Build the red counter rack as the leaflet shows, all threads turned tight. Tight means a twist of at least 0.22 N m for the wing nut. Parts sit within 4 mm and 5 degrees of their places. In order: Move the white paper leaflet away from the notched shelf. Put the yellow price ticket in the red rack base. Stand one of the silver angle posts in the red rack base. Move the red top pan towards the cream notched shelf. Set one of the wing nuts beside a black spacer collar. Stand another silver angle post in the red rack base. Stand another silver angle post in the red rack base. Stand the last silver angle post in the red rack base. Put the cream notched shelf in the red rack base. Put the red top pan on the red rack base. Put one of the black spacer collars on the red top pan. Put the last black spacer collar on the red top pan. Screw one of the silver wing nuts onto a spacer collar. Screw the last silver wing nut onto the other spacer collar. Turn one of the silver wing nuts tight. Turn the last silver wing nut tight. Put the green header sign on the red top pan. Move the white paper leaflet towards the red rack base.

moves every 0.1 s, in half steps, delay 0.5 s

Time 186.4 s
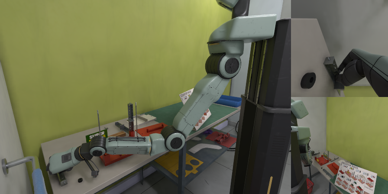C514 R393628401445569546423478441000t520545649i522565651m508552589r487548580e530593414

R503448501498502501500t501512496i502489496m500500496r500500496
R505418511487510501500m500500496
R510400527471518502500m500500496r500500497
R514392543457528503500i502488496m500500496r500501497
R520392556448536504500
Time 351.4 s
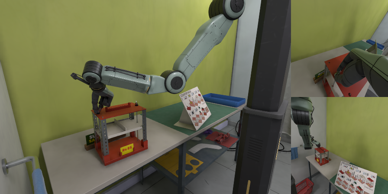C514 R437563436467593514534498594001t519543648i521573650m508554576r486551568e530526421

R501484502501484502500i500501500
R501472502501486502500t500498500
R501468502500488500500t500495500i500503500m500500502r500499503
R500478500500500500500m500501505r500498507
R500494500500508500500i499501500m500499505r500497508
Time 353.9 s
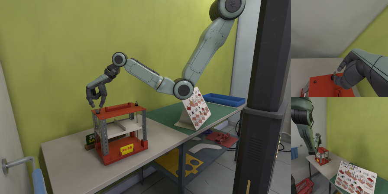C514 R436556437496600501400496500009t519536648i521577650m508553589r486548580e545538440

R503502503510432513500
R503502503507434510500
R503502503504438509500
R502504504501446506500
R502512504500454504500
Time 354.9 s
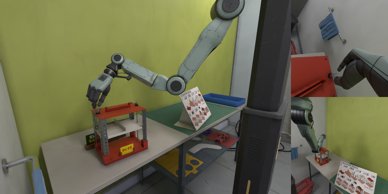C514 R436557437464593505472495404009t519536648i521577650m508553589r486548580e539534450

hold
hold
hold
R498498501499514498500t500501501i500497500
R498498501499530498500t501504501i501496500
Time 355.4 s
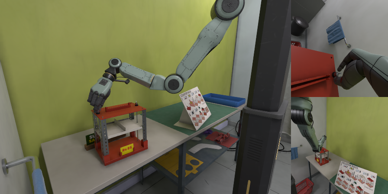C514 R436562437463593500486495401009t519536648i521577650m508553589r486548580e538533451

R499498498500548496500t500502500i500498500
R500500496499560492500t501506498i501493498m500500499r500500499
R498500496495566489500t500502500i500498500m500500501r500501500
R495498498491568489500t501501500
R496498500488568488500t501505499i500497499m500500499r500500499
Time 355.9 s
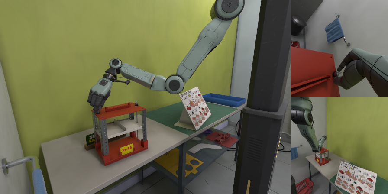C514 R436563437464593503478495403009t519536649i521575650m508553589r486548580e538533451

R496500502486568489500t502510497i501492497m500499496r500500496
R496500502483568490500t502507498i501494498
R497498503479568492500t501506499i500496499m500500496r500500496
R497498503477568493500t501506498m500500496r500500497
R499500503476568495500i501496499m500500496r500500497
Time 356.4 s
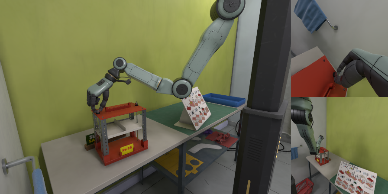C514 R436563437479597515427495432005t519538649i521572650m508553590r486549580e546538445

R500500504475568498500t502505499m500500496r500501497
R502500504475568503500i500497499m500500496r500501497
R503500503476566506500m500501497
R505500502479562507500t502504499i500498500r500501499
R503500501487540506500i500499500m500501500
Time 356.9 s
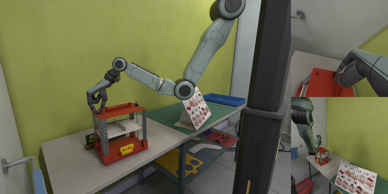C514 R436563437496600504400496492002t519540648i521570650m508552584r486549574e547539441

Rt502503500m500500502r500500501
Rt502502500i500499500m500499503r500499503
Ri500500499m500499504r500499503
R499502498500502500500t502501500m500500504r500499503
R501502497495524502500r500499503
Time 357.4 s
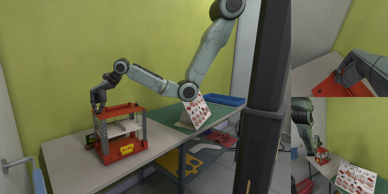C514 R436563438488598486414497550003t518540648i521571650m508553579r486550571e551541438

R505502498488546508500i500499500m500500502
R505504496489552509500t503504499i500497500r500500501
R505504496491550509500m500500499r500501499
R505502496493548508500m500500497r500501498
R502502495494548507500r500501498
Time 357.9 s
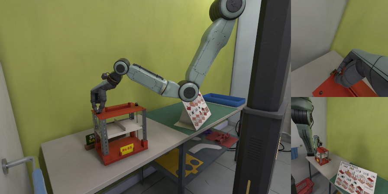C514 R436563438486598485417497555003t518540649i521572649m508553584r486549574e551541438

R502502495496548506500t502501499i500497499
R502502495498546505500t502501500i500498500m500500501
R501502493500546504500t502500500i500499500r500499501
R501502493499548503500t502501500i500498499m500500502
R501502493501548502500
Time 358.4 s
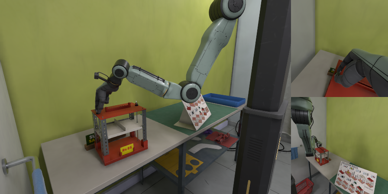C514 R437563437471595486451498587002t519541648i521572650m508553583r486549574e552541434

R499500494500548500500t501500500i500498499r500500501
R499500494499548498500t501501500i500497499m500500501
R499500494500544496500t501503499i501493498m500500499r500500499
R500500496500528496500t502505499i501492498m500500497r500501497
Rm500500496
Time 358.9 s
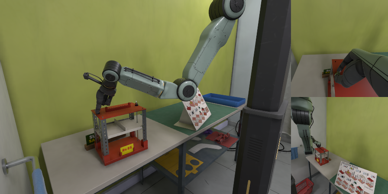C514 R437563437463593500494498600003t519541648i521573650m508552584r486549575e545537428

R501498497i501492498m500500496r500501497
R501498497500500500500t501504499i501493498m500500496r500501497
Rt501503499i501494498r500501497
Rt501502499i501496499m500501499r500500499
R501498497500490500500t500501500i500498500m500500501r500500501
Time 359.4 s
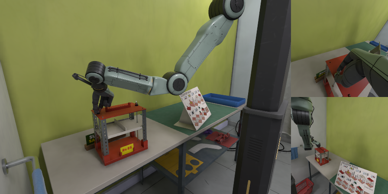C514 R437563437466593513529497596002t519542648i521573650m508553583r486550573e533528422

R502496499499478503500t500499500i499500500m500500502r500499502
R503490501499476503500
R501484502499480503500t500498500i500500499
R498476501500484500500t500498500
R500470500500488500500t500496500i500503500
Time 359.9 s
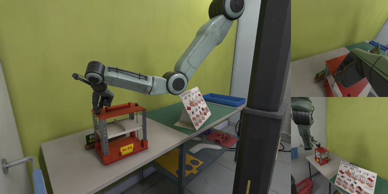C514 R437563436466593513529497596002t520542648i521573650m508553579r486551570e532528422

R500478500500502500500m500500503r500499504
R500492500500514500500t500497500m499501504r500499506
R500498500500492500500t500498501m499502504r500499506
R502500504500458500500m500500503r500500504
R501500508501438497500m500500503
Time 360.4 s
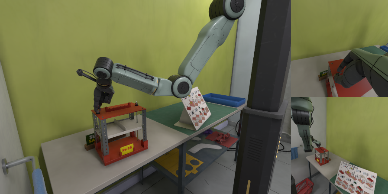C514 R437558436463593506510498599004t519540648i521574650m508553581r486550571e538532424

R500498509502430495500r500500502
R499498507503428492500m500500502
R495500504505430491500m500500502
R493500503508430490500
R494498501510432489500m500499502
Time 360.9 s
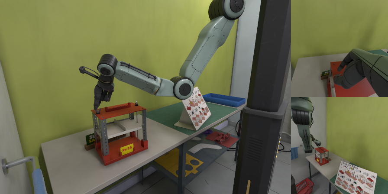C514 R436557436463593499493498600010t519536649i521577650m508554585r486549578e541534426

R496498502513432490500
R496498502517432490500
R496498500520434491500
R496500495522434495500
R498500495525432497500
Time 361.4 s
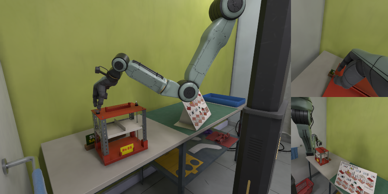C514 R436556437479597484432497573010t519536649i521577650m508553588r486549580e549540434

R498498496526430499500
R501498497525430502500
R503500497525432506500
R503500497524432509500
R504502498520432511500
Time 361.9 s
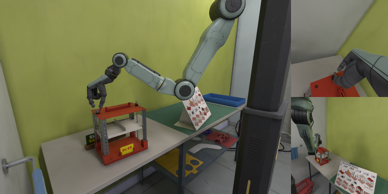C514 R436556437495600495401496516010t519536649i521577650m508552590r486549580e547539439

R504502500516432511500
R504500500512430512500
R503500503510430513500
R503502503507432510500
R502502504504436509500
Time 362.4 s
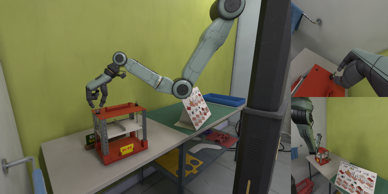C514 R436556436486598515413495451010t519536649i521577650m508552590r486549580e545538442

R500504504501446506500
R502510504499454503500
R502520504500470500500
R501526502
R502526499
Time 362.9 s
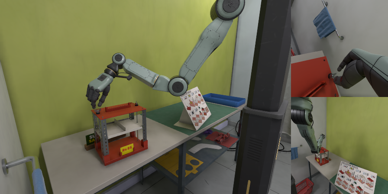C514 R436556436466594509462495408010t519536649i521577650m508552590r486549580e542536448

R502518499500500500500
R500510500
hold
hold
hold
